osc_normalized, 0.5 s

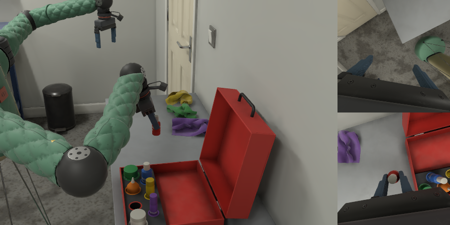R 695 -152 170, 37 0 -93, 1 -100 0, 29. L 538 541 284, 0 0 -100, -64 -77 0, 110. Base. Camera 532 -1376 831, 15 88 -45, 99 -17 1

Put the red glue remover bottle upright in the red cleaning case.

[-0.300, -0.597, 0.023, 0.000, 0.000, 0.000, 0.53, 0.000, 0.000, 0.000, 0.000, 0.000, 0.000, -1.00, 0.000, 0.000, 0.000]
